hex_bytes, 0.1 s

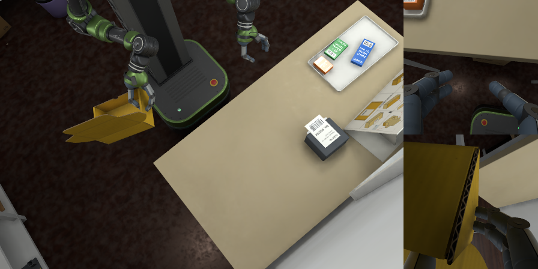R -409 1317 553, 16 63 -76, 98 -4 17, 5, tips 0 -11 145, 12 13 146, -12 8 146. L 36 1457 832, 40 87 -29, -75 13 -64, 54, tips 0 36 145, 12 -35 147, -12 -35 147. Base. Camera 2334, -13 94 31, 99 14 0

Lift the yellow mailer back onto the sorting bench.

7F18007F1800800800FFF80080080080080080080080080080F7F87F0800800800915800800800800800800800800800800800800
